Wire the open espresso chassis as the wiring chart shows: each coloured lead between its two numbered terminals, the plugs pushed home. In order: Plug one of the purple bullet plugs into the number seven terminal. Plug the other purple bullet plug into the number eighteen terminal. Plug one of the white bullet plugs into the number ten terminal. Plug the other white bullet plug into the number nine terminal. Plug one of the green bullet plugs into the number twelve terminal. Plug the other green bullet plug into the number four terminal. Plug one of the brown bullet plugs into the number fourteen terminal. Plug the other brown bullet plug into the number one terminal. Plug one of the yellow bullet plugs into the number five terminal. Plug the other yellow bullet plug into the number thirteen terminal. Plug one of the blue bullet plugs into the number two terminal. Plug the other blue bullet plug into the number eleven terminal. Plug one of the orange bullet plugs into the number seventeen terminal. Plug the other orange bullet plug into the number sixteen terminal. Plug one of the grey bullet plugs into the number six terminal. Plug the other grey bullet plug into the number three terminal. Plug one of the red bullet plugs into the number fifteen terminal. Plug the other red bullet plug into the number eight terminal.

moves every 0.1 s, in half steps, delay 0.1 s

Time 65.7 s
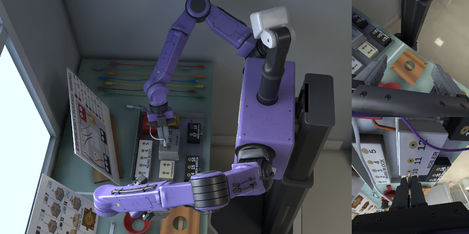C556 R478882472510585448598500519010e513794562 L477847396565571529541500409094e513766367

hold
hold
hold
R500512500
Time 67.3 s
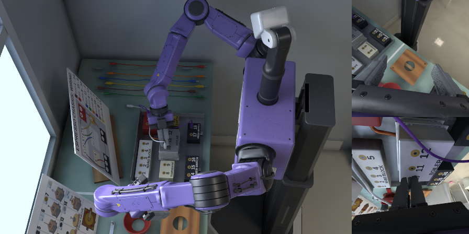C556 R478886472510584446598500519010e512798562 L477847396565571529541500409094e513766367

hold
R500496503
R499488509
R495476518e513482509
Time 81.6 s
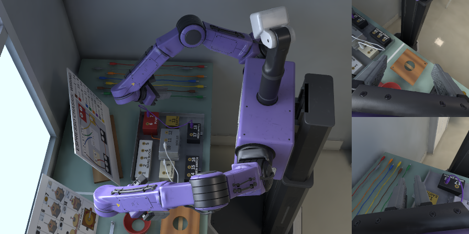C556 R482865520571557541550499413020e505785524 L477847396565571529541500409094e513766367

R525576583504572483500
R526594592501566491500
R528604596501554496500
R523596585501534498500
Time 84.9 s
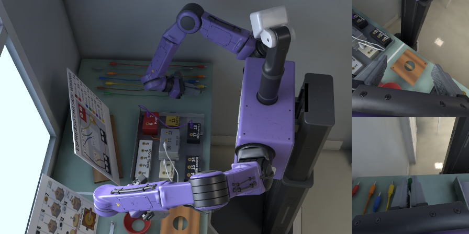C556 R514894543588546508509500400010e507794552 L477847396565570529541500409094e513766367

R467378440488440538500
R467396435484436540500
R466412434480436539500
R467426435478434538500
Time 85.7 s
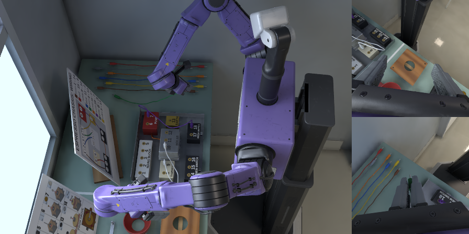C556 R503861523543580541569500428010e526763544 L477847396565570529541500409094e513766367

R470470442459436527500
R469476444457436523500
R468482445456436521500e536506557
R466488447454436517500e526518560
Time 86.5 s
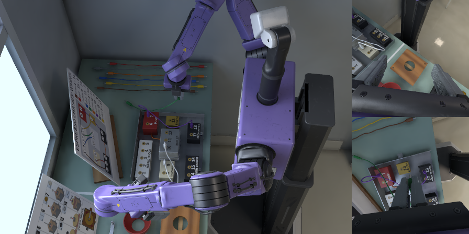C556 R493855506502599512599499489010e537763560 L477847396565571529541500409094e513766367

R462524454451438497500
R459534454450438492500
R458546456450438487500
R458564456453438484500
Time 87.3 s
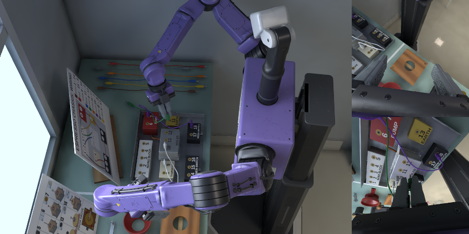C556 R480868492521592467585499552010e521788568 L477847396565571529541500409094e513766366

R492564490
R498540496
hold
hold
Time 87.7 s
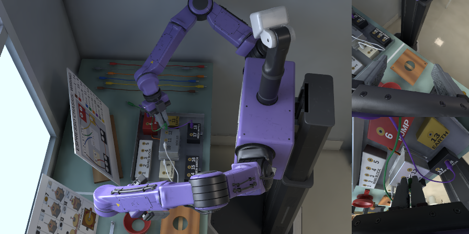C556 R478879489526589463581500558010e515796566 L477847396565571529541500409094e513766367

hold
hold
hold
R501506498498500499500
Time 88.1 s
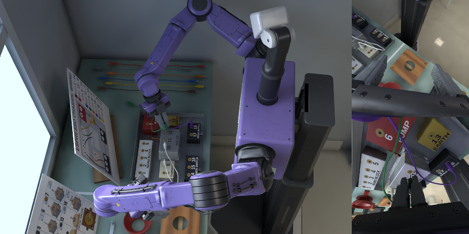C556 R478880489526589463581500558010e515796566 L477847396565571529541500409094e513766367

R503512500
R503518500
R500520500
R500516500
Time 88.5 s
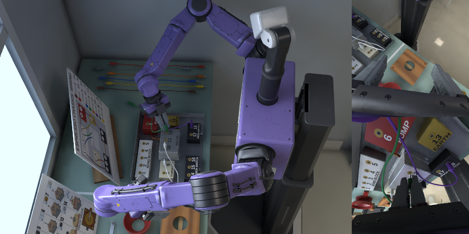C556 R479882489527589463581500558010e515797566 L477847396565571529541500409094e513766367

hold
hold
hold
R500508500
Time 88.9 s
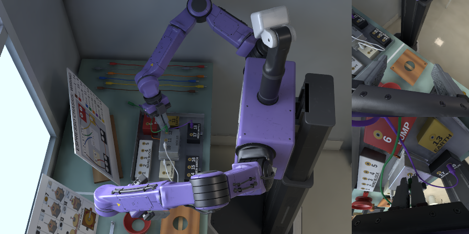C556 R479883489527589463581500558010e514798566 L477846396565571529541500409094e513766367

R500502500
R501496498500500500500
R502490497497500498500
R502490497494500498500
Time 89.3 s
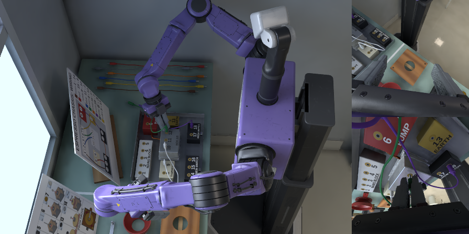C556 R479883489527589463581500558011e514798566 L477847396565570529541500409094e513766367

R502494497
R501498498
R500506500498500499500
R500512500
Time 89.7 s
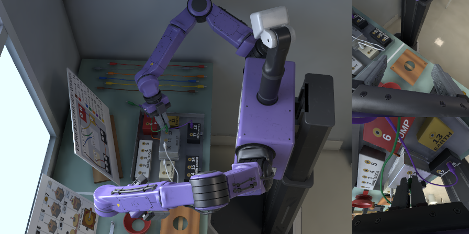C556 R479882489528588461581500558011e515798567 L477847396565571529541500409094e513766367

R500512500
R500510500
hold
hold
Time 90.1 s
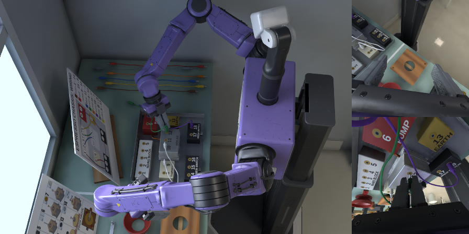C556 R479883489528587460581500558011e515799567 L477846396565571529541500409094e513766367

R500502500
R500496500500500500500
R500494500503500502500
R499492502505500503500
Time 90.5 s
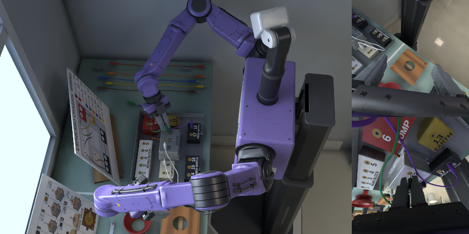C556 R479883489528587460581500558011e515799567 L477847396565571529541500409094e513766367

R499494502505500503500
R499498502
R500508500
R500514500
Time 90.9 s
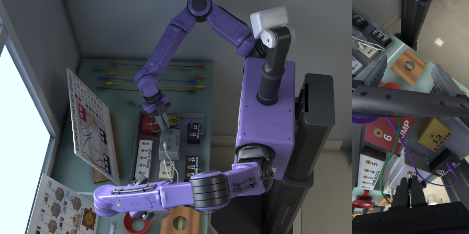C556 R479882489527588462581500558011e515797567 L477847396565571529541500409094e513766367

R500514500
hold
hold
hold
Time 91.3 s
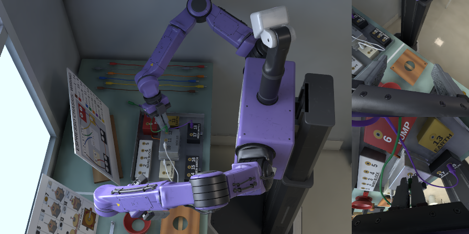C556 R479883489527589462581500558011e514798566 L477846396565571529541500409094e513766367

hold
R500508500
R500510500
hold
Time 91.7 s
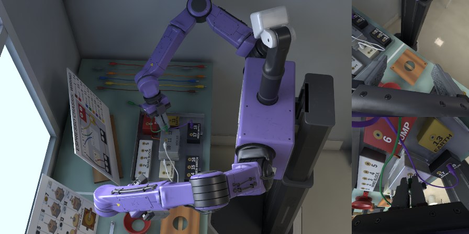C556 R479883489527588462581500558011e514798566 L477847396565571529541500409094e513766367

hold
R500504500
hold
hold
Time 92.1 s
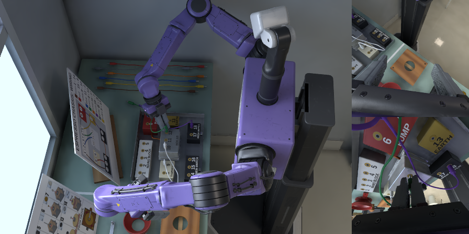C556 R479884489527589462581500558011e514798566 L477847396565571529541500409094e513766367

R500510500
R500518500
R500524500
R500524500
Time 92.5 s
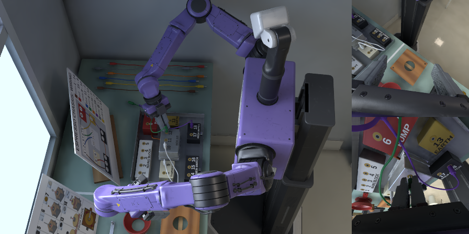C556 R479884489527589462581500558011e514799566 L477847396565571529541500409094e513766367

hold
hold
hold
hold
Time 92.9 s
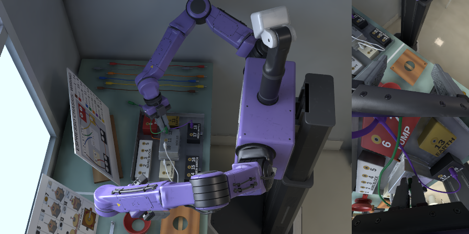C556 R479886490527588462581500558011e514800566 L477847396565571529541500409094e513766367

R500506500
R501500498500500500510
R501500498500500500509
hold
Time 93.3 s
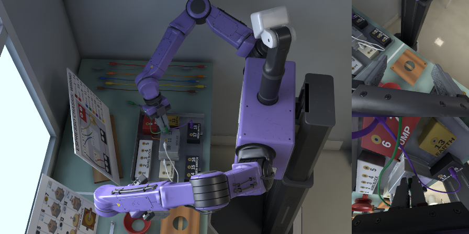C556 R479886490527588462581500558011e514800566 L477847396565571529541500409094e513766367

hold
R499496502
R497486505
R493472510
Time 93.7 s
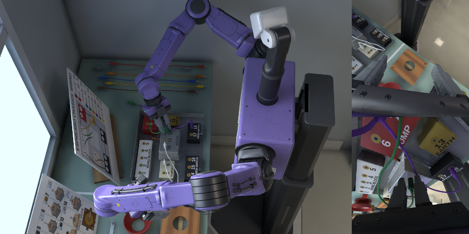C556 R479886489527588462581500558020e514800566 L477847396565571529541500409094e513766367

R487444522502500501500
R482418539508500506500
R474398558523500516500
R471394573539498528500
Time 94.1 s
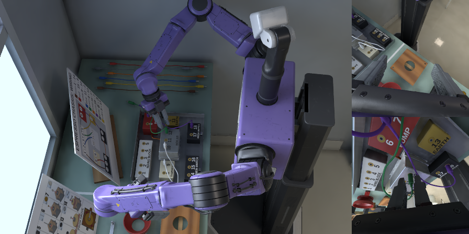C556 R477879492526589462581500558020e516796568 L477847396565570529541500409094e513766367

R471410580551494536500
R472432578556488542500e545400471
R473456574557478545500
R473474569554470545500
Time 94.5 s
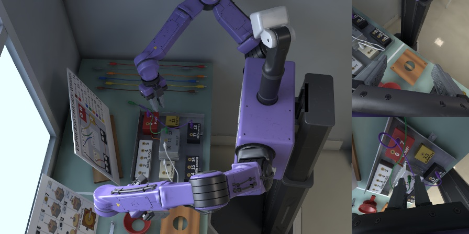C556 R473865503511598483580501560020e523782567 L477847396565570529541500409094e513766367

R473488566551462546500
R470500564545456547500
R467510565543454547500
R463522567537450548500
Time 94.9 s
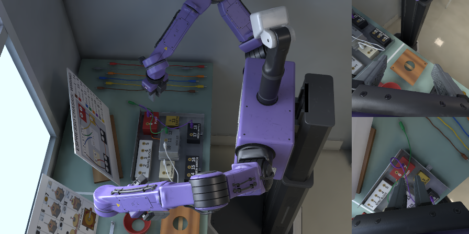C556 R468862514487599510568501574020e529772563 L477847396565570529541500409094e513766367

R454538573531450544500
R446552577522452538500
R447554568515464528500
R454548555
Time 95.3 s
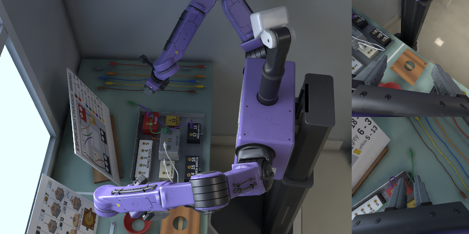C556 R463866523463591520549501587020e532771564 L477847396565570529541500409094e513766367

R469532534
R483518517
hold
R499502502500500500500
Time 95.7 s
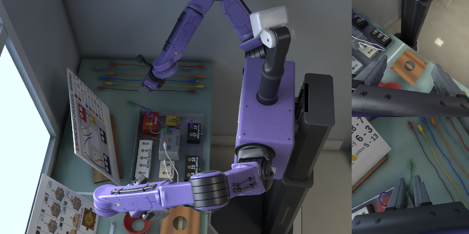C556 R455873532453586519538500592020e530774566 L477847396565571529541500409094e513766367

hold
hold
R481508506503496507507
R464518514507494515500
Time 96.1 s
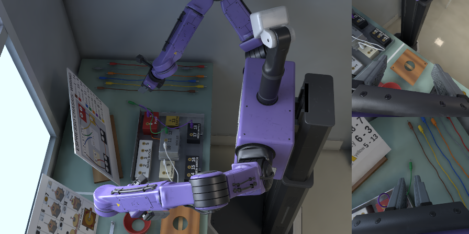C556 R455873532453586519538501593024e530774566 L477847396565571529541500409094e513766367

R449536520511490522500
R443554521511486530500
R447570519511484532500
R454580517510484534500
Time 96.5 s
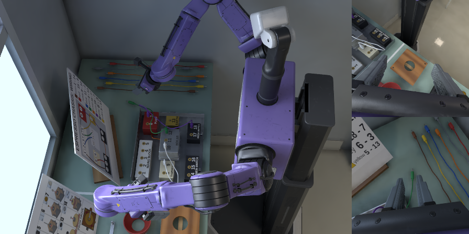C556 R448879535442579520533500594027e526778566 L477847396565571529541500409094e513766367

R464590514510486534500
R469596510509486533500
R477596506506490526500
R483590503503494520500e460582494
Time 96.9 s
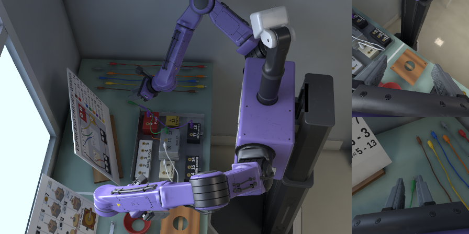C556 R441892537428567520526499597027e518790567 L477847396565571529541500409094e513766367

R490572500
R496552499
R498530499
hold
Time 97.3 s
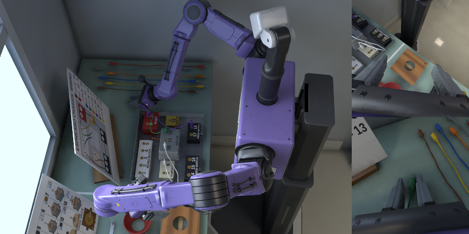C556 R440903537424562519525500597027e513801566 L477847396565571529541500409094e513766367

hold
hold
hold
R500504500498500499474
hold
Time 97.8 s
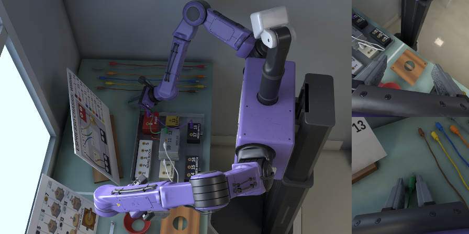C556 R440904537423561519524500597027e512802565 L477847396565571529541500409094e513766367

hold
hold
hold
hold
R500490500
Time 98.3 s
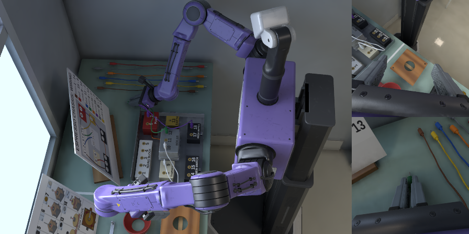C556 R440904537424562519525500597011e512802566 L477847396565571529541500409094e513766367

R498472499500500500500
R497438498
R497404490
R499372480e538408498
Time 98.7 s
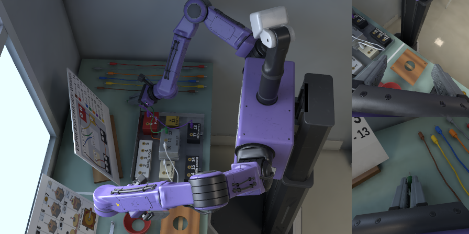C556 R440901537424562519525500597011e514800566 L477847396565570529541500409094e513766367

R504354466
R511350446501506498500
R518354429501514498500
R523370416500532497500
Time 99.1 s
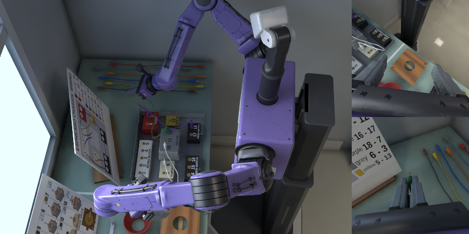C556 R440877532424562520526501597011e520785566 L477847396565570529541500409094e513766367

R524388410497548493500
R521412415491554479500
R520432423482552463500
R514448434472548453500
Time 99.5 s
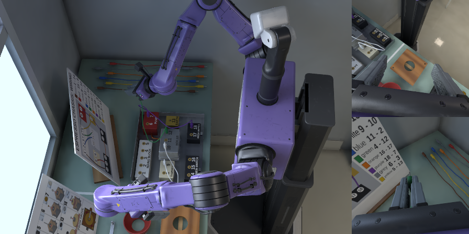C556 R443860519433566535547501588011e521773554 L477847396565570529541500409094e513766367

R513458443464542447500
R511464449458538446500
R509466453454536448500
R507470456450534450500
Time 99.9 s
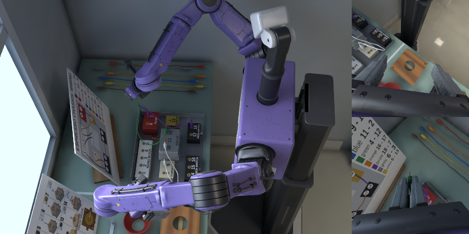C556 R445853511462586534566500575011e519773549 L477847396565571529541500409094e513766367

R504474459447534453500
R503478465445534454500
R503482468443532455500
R504486471441532459500
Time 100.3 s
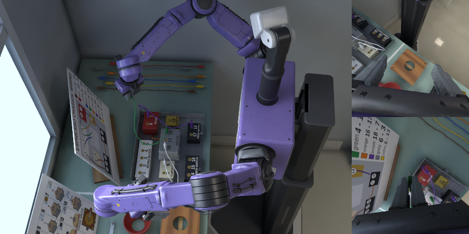C556 R446849504490599512579500561011e515778550 L477847396565571529541500409094e513766367

R505490472440532463500
R505494472439532465500
R507496473437532468500
R509502470436532470500
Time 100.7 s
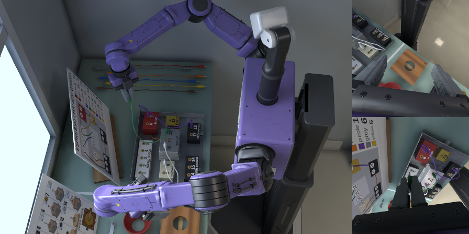C556 R447848500510598481588500547011e512786554 L477847396565571529541500409094e513766366

R513510465438532473500
R521528446446528479500
R529548425459524486500
R534580409474516492500
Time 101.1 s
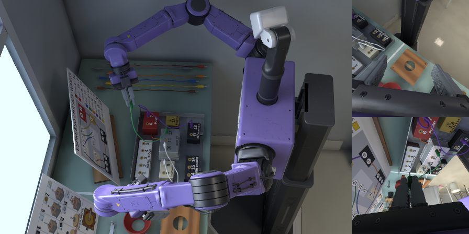C556 R449850494518584449595499532011e512796562 L477847396565571529541500409094e513766366

R536606403
R532630413
R525640427
R515636447
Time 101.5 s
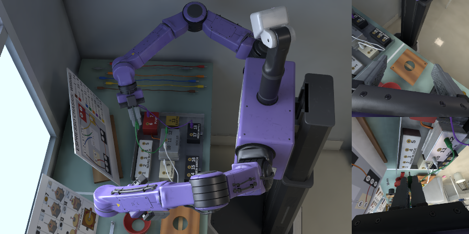C556 R453863481517579442596499527011e510805563 L477847396565571529541500409094e513766366

R511622464
R505594479
R504568488
R502538494
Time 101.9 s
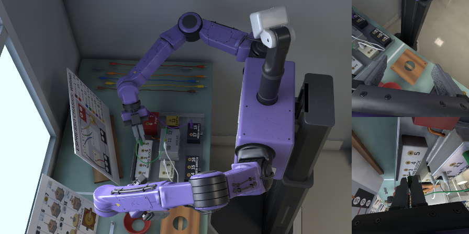C556 R455884474517579441596499527011e506814559 L477847396565571529541500409094e513766367

hold
hold
R500502500
hold
hold
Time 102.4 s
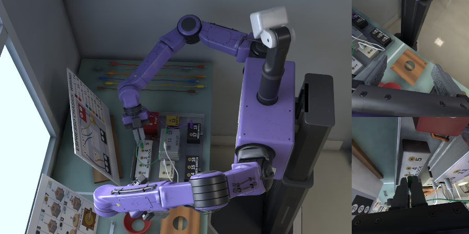C556 R455887473517579442596499527011e506817558 L477847396565571529541500409094e513766367

R500506500499500502500
R500512500
R500518500497500500500
R500520500
R500516500
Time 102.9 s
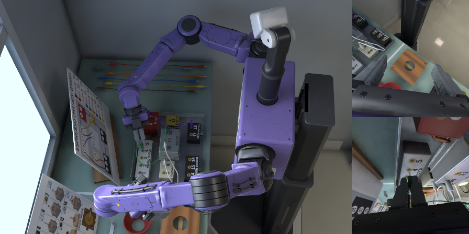C556 R455888473516579441596500527011e506818558 L477847396565571529541500409094e513766367

hold
hold
hold
hold
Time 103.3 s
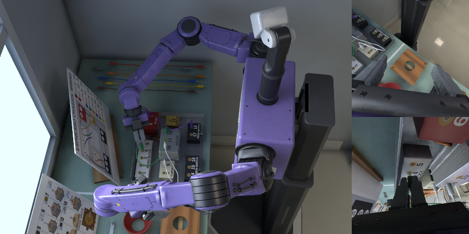C556 R455890473517579441596500527011e506819558 L477847396565571529541500409094e513766367

R501512498
R501520498
R501526498
R501526498
R500524500
